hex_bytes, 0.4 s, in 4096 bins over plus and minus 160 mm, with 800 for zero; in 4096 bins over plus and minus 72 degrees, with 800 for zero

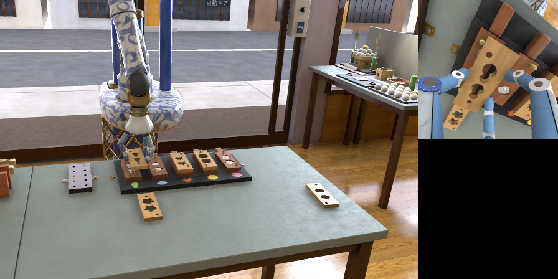R -206 586 1277, 0 100 1, 95 -1 30, 61, tips 0 -44 147, 31 19 146, -31 19 146. Base. Camera 664, 2 37 93, 100 -5 0

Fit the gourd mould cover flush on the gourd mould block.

7EA79F81080B8017FCACC800800800800800800800800800800800800
